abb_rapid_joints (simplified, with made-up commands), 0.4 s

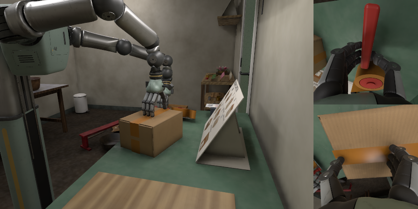R joints 101 14 -119 84 -65 13 -70, 573 -83 150, 0 -1 -100, -64 -77 0, 110, tips 0 -65 145, 23 63 147, 0 63 146, -23 63 146. L joints 79 21 -106 34 -72 30 -9, 636 242 55, -14 -31 -94, 40 85 -34, 16, tips 0 18 144, 23 -15 146, 0 -15 147, -23 -16 147. Torso joints 784. Base. Camera 520 -1016 427, 5 96 -26, 100 -6 -3
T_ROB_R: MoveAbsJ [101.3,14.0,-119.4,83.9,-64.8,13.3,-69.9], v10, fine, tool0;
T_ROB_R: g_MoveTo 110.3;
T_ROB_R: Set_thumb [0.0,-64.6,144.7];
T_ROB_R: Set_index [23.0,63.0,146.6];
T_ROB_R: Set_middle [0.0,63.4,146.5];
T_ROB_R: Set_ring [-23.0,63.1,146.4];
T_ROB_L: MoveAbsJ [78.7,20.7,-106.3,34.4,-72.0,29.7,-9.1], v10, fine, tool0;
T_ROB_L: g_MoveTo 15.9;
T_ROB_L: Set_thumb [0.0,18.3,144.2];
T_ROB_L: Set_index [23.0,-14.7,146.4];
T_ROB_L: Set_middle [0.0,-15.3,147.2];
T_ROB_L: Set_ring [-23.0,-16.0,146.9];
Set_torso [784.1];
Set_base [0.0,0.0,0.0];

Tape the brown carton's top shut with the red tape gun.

T_ROB_R: MoveAbsJ [101.3,14.3,-120.0,84.5,-63.8,13.1,-69.5], v10, fine, tool0;
T_ROB_R: g_MoveTo 108.8;
T_ROB_R: Set_thumb [0.0,-63.9,144.9];
T_ROB_R: Set_index [23.0,62.7,147.0];
T_ROB_R: Set_middle [0.0,62.8,146.6];
T_ROB_R: Set_ring [-23.0,61.4,147.6];
T_ROB_L: MoveAbsJ [75.4,27.9,-97.9,38.1,-68.5,37.7,3.1], v100, fine, tool0;
T_ROB_L: g_MoveTo 1.1;
T_ROB_L: Set_thumb [0.0,-6.1,132.2];
T_ROB_L: Set_index [23.0,-1.0,141.1];
T_ROB_L: Set_middle [0.0,-0.3,141.6];
T_ROB_L: Set_ring [-23.0,-2.0,141.4];
Set_torso [782.1];
Set_base [-0.1,0.1,0.0];
